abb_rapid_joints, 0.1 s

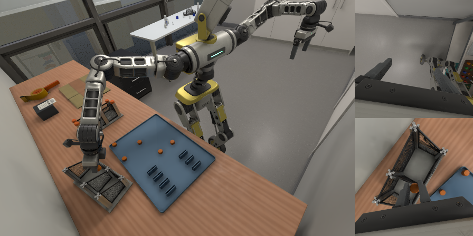R joints 54 119 -79 88 -93 68 92, 138 -720 958, -15 -31 -94, -89 45 -1, 22. L joints 39 102 -24 116 106 -99 21, 300 431 1069, 0 0 -100, 0 -100 0, 110. Torso joints 416. Base. Camera 676 -583 1551, -63 34 -70, 58 80 -13
T_ROB_R: MoveAbsJ [53.5,118.8,-79.2,87.8,-93.0,68.4,91.7], vmax, fine, tool0;
T_ROB_R: g_MoveTo 22.4;
T_ROB_L: MoveAbsJ [38.9,102.5,-24.0,116.4,105.7,-99.3,21.2], vmax, fine, tool0;
T_ROB_L: g_MoveTo 110.0;
Set_torso [416.3];
Set_base [0.0,0.0,0.0];

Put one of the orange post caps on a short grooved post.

T_ROB_R: MoveAbsJ [54.2,121.3,-82.9,93.9,-94.0,64.7,92.4], vmax, fine, tool0;
T_ROB_R: g_MoveTo 0.3;
T_ROB_L: MoveAbsJ [38.9,102.4,-24.0,116.4,105.7,-99.3,21.2], vmax, fine, tool0;
